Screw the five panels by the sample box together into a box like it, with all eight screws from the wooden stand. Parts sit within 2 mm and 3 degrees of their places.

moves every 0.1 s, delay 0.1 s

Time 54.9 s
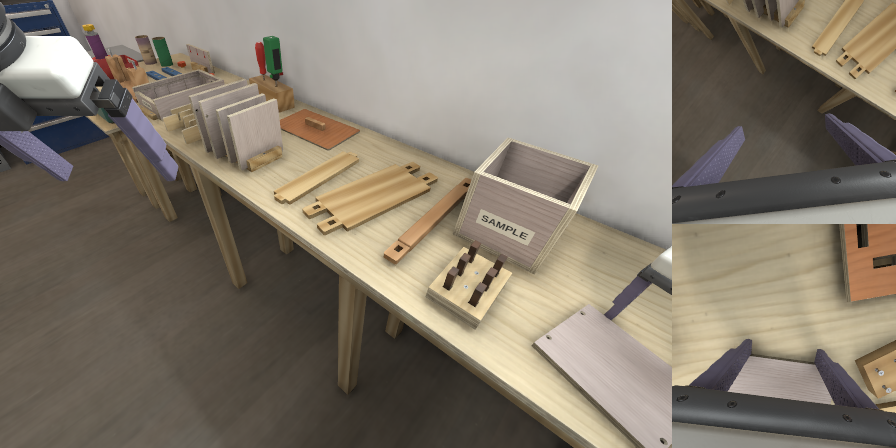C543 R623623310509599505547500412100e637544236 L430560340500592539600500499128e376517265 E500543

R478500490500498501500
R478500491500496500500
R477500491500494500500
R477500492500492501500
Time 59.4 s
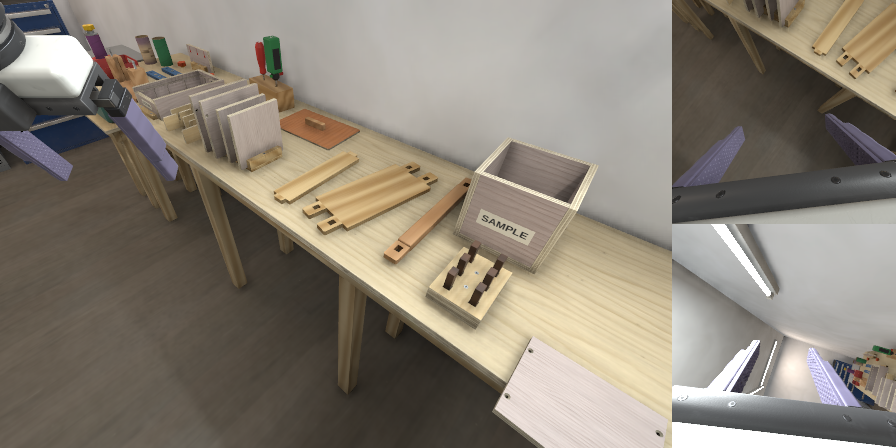C543 R583454344457464583491593536075e635536246 L430560340500592539600500499128e376517265 E500543

R511448473515496511500
R514450470516495512500
R515452468517495512500
R518454466517495512500
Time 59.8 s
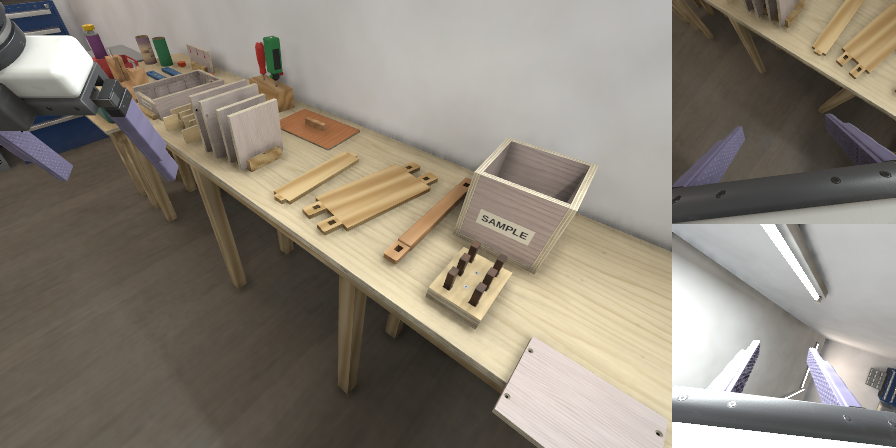C543 R588431331460439568473579555075e634536249 L430560340500592539600500499128e376517265 E500543

R519456462517494512500
R521460460517493512500
R523463459517493512500
R526467458517493512500
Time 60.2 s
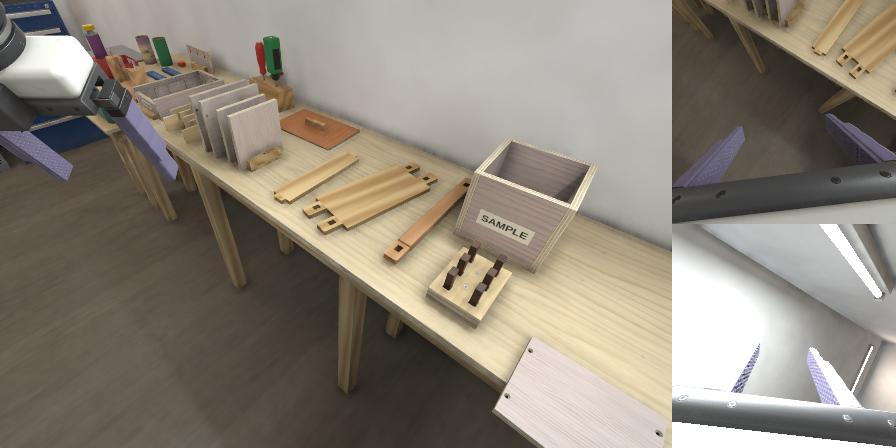C543 R596412314467417546454556569075e632537255 L430560340500592539600500499128e376517265 E500543

R527470455518493512500
R530475453518493511500
R529480456516494510500
R518489473510496507500
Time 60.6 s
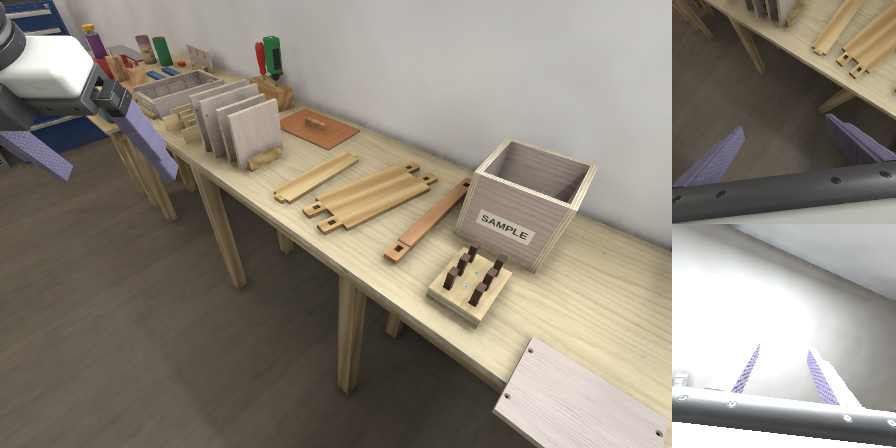C543 R607401296477405523441532574075e623539270 L430560340500592539600500499128e376517265 E500543

hold
R500500499
hold
R502499497501499501500
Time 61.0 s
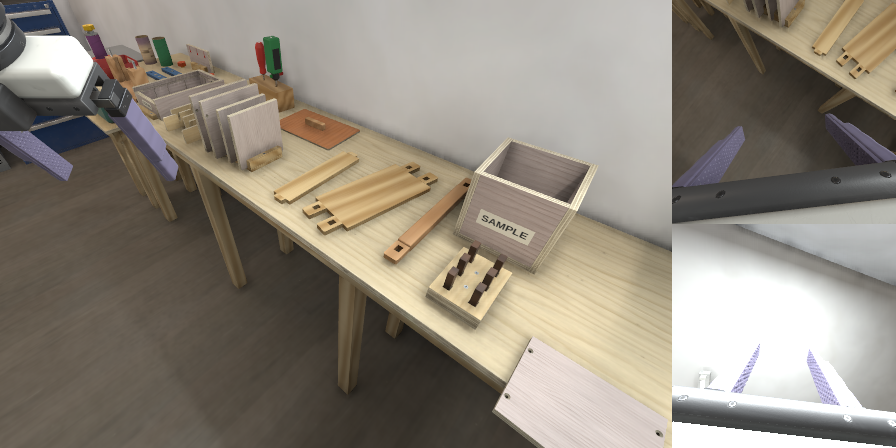C543 R611398289482402513437522574075e619539275 L430560340500592539600500499128e376517265 E500543

R513495479507497504500
R527491460514494508500
R533492452516492509500
R534495451517492509500
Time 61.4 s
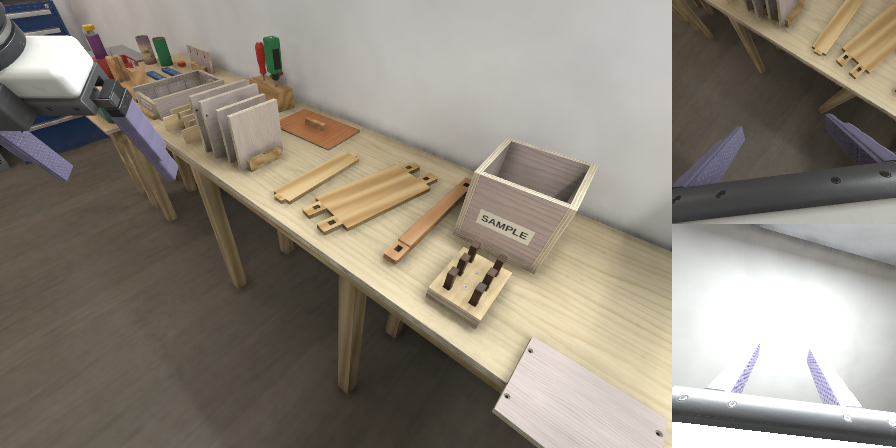C543 R617396280488401502432510573075e614538281 L430560340500592539600500499128e376517265 E500543

R537499450518492510500
R537502452518492510500
R538506453518492511500
R539510454519492511500
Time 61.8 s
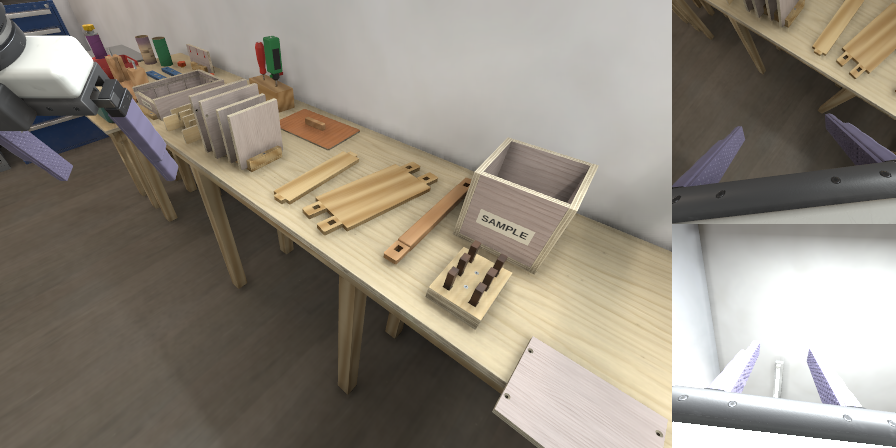C543 R635396256505404472424478561075e601528290 L430560340500592539600500499128e376517265 E500543

R540515457520492511500
R541520460521491511500
R541525463521491511500
R541530466521492511500
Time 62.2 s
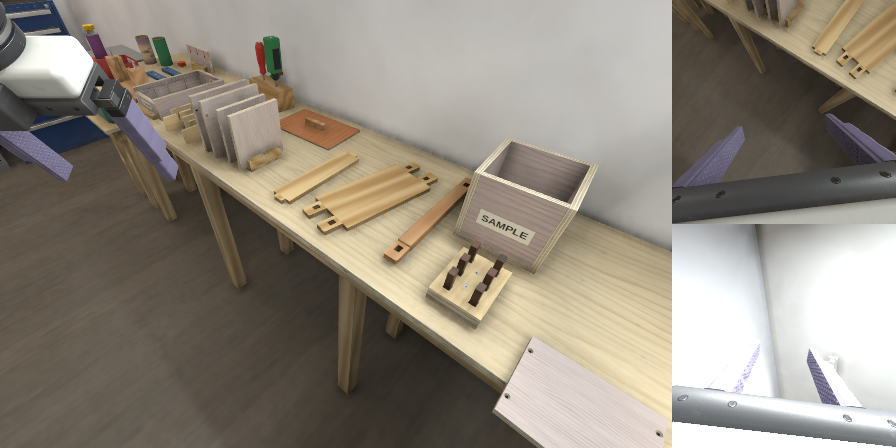C543 R653403237525419447423450539075e588513293 L430560340500592539600500499128e376517265 E500543

R541535470520492511500
R540539475520491511500
R538543480520492510500
R536546483520493510500
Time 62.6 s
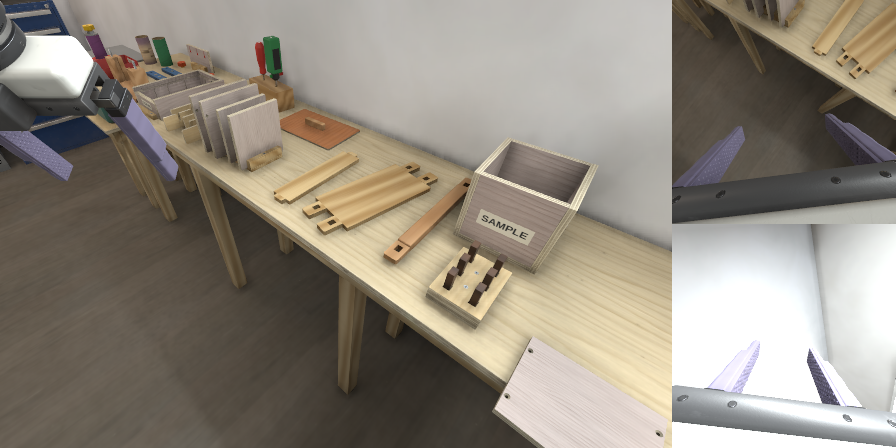C543 R671419224544444430429430511075e580498288 L430560340500592539600500499128e376517265 E500543

R535549487520493510500
R533550491520493510500
R531552495520493511500
R529554499520493512500
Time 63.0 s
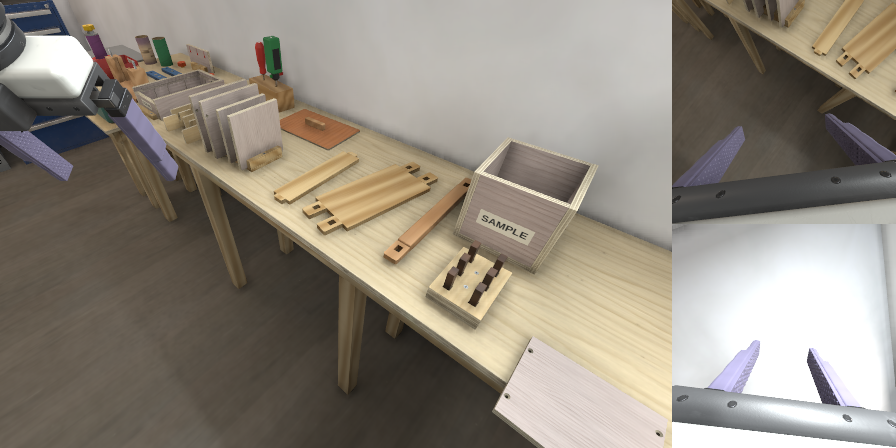C543 R684438219556470423439422485075e578488282 L430560340500592539600500499128e376517265 E500543

R525555505521493513500
R522556511521493513500
R517556517521493513500
R513556522520494514500
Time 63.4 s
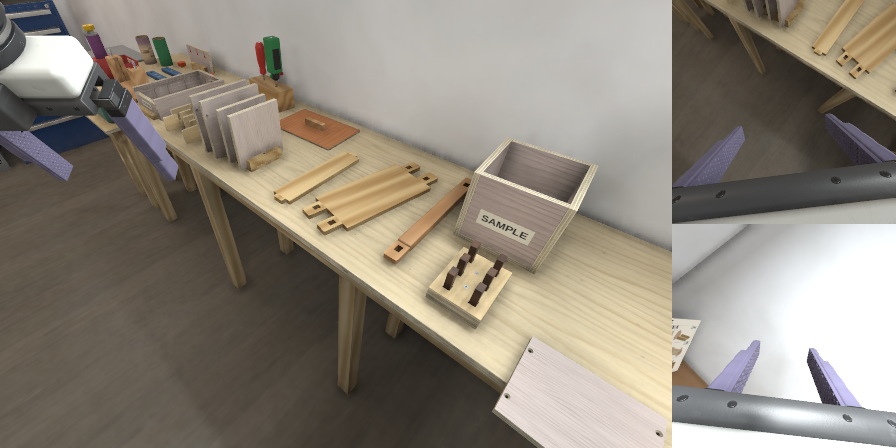C543 R696466222567511426459423451075e579480273 L430560340500592539600500499128e376517265 E500543

R508554528519494514500
R504552532518494514500
R498548536517495514500
R494546538517495514500
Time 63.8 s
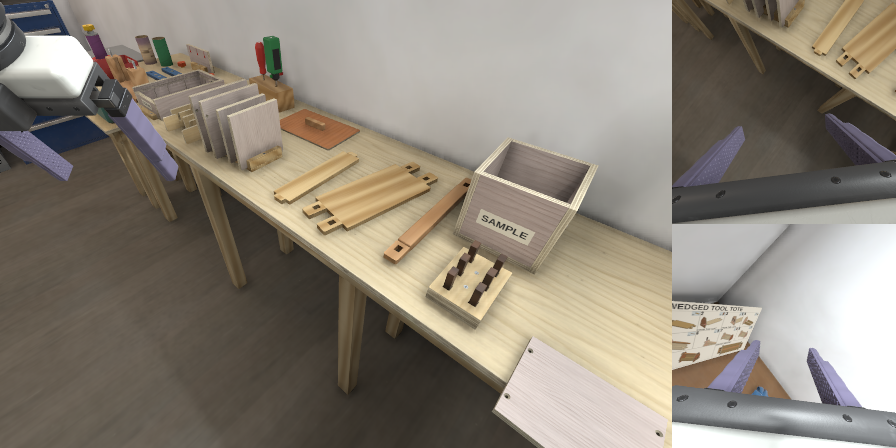C543 R699489235567544440479434428075e581476266 L430560340500592539600500499128e376517265 E500543

R490543541516495514500
R486540542515495515500
R480537543514495516500
R476534543514495516500
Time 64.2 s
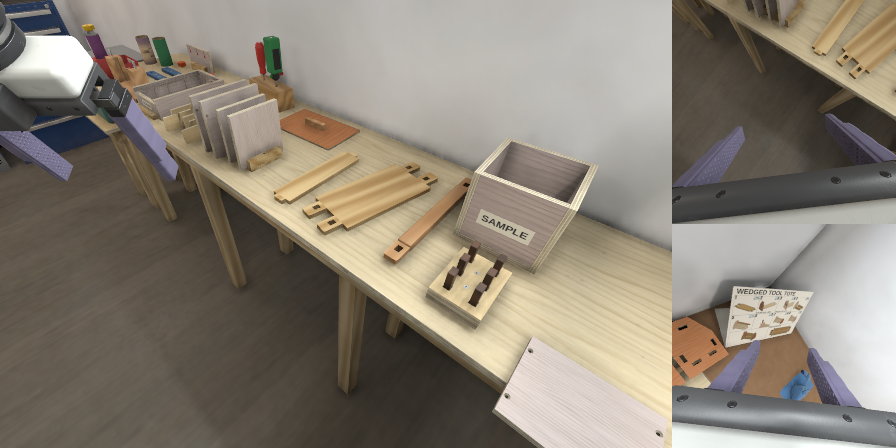C543 R694508253558570458498450413075e583474262 L430560340500592539600500499128e376517265 E500543

R470529543513495516500
R466524543511494516500e501495491
R461517542510494516500
R458513539509494516500
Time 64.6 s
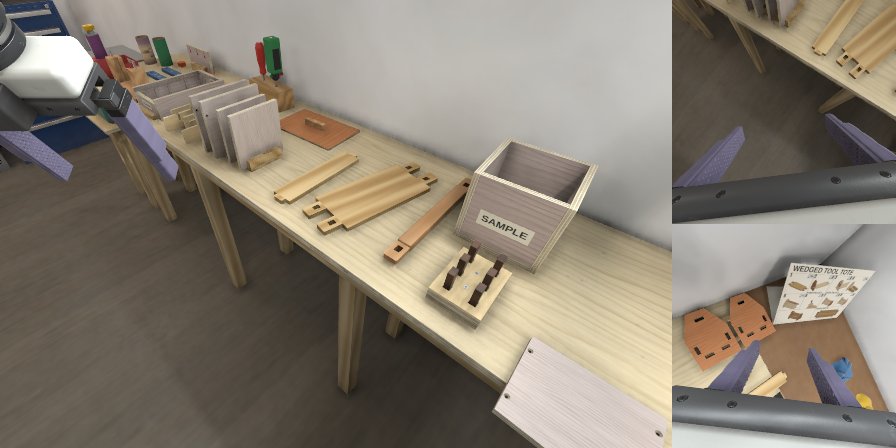C543 R683519271544586475513466407075e584473260 L430560340500592539600500499128e376517265 E500543

R455509537507494515500
R454505536506495514500
R453503535506495514500
R453502534505494514500
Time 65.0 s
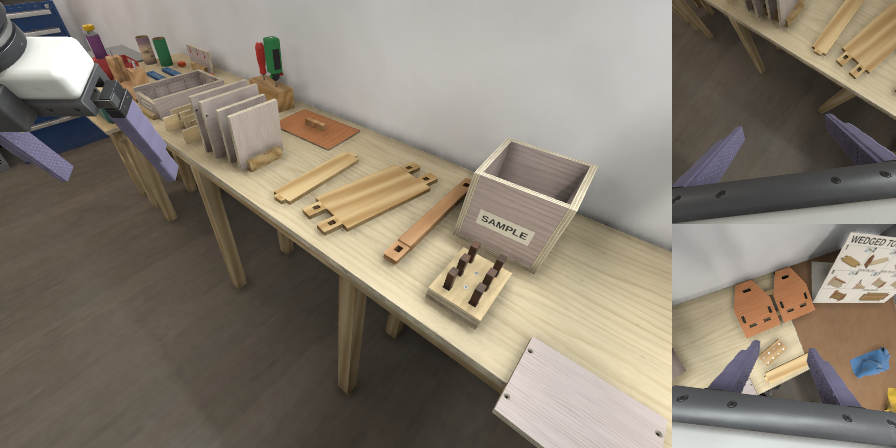C543 R661524290523597490528483406075e582472259 L430560340500592539600500499128e376517265 E500543

R455502533505494514500
R459502530505495513500
R469501522504497510500
R479501515502498507500
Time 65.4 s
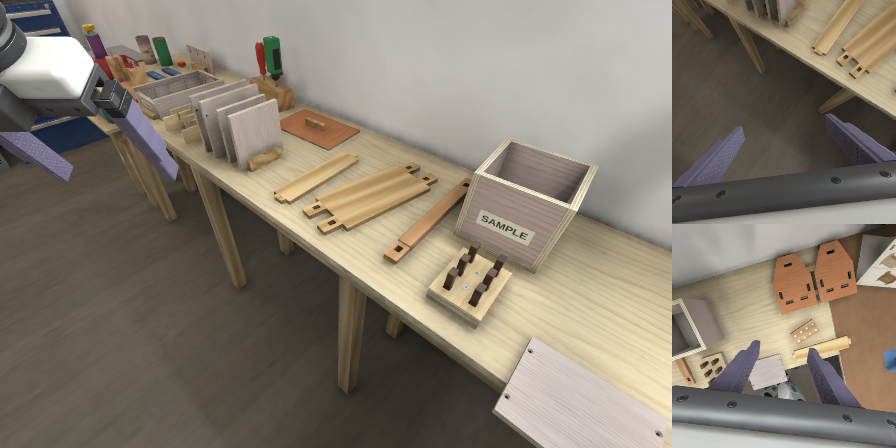C543 R642524303505600498538497408075e580472260 L430560340500592539600500499128e376517265 E500543

R490501507
R497501502501499501500
R500500500
hold
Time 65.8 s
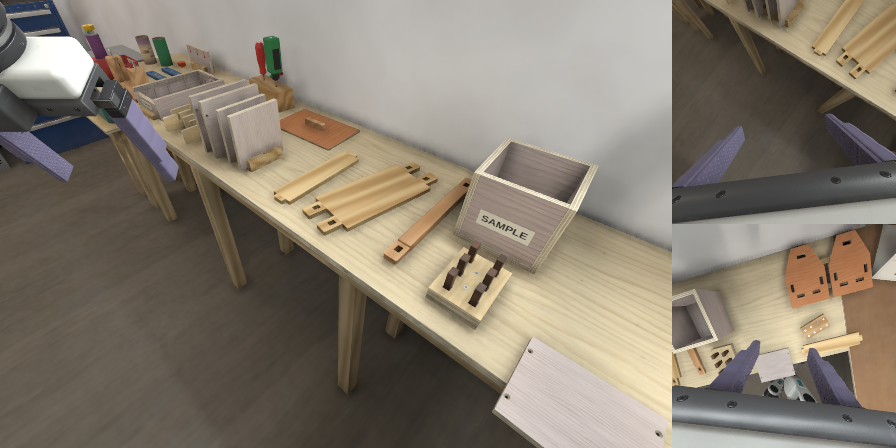C543 R638525306500600500540500408075e580472261 L430560340500592539600500499128e376517265 E500543

hold
B503500505
B508500513
B513500522
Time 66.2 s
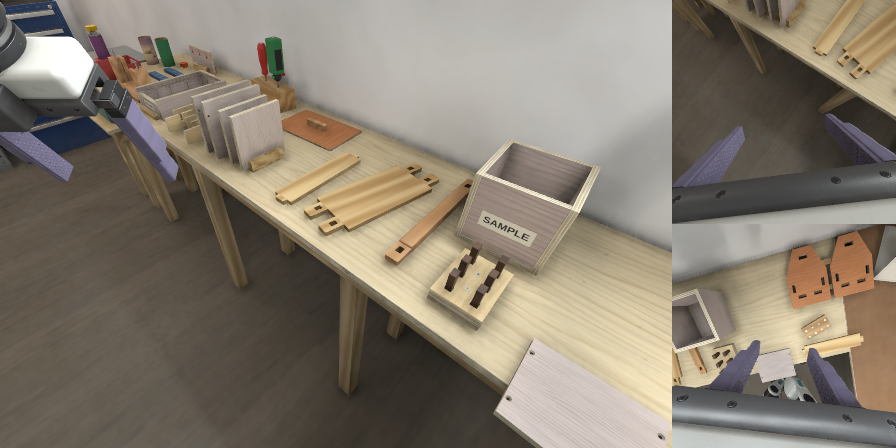C543 R638524306500600500540500408075e580472261 L430560340500592539600500499128e376517266 E500543

R499500502 L499501501 B519501531
B524501540
R499500502 B529501548
B533501555
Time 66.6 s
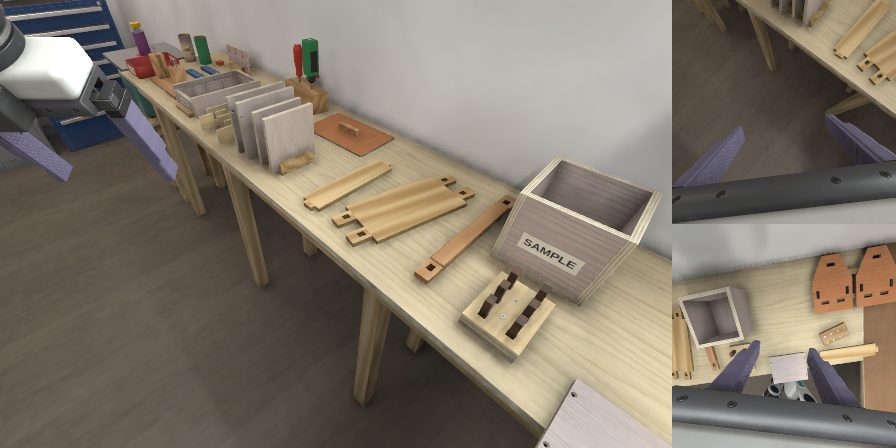C543 R638524306500600500540500408075e581472258 L430560340500592539600500499128e377517266 E500543

R499500501 L499501500 B537502562
B540503567
B542503572
R499500501 B544503575
